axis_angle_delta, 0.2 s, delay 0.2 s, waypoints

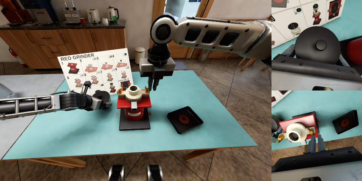R 397 -70 241, 0 0 -100, 7 -100 0, 9. L 458 202 64, 59 -25 -77, -39 -92 0, 103. Base. Head 0 46. Camera 121 0 505, 70 0 -72, 0 -100 0

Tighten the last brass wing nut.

right position: 1.4 1.7 -0.7; rotation: 0.00 0.00 1.00 5.5; gripper: 3.0
left position: 0.0 0.0 0.0; rotation: 0.98 0.04 -0.18 0.3; gripper: 9.3
base: 0.0 0.0 0.0
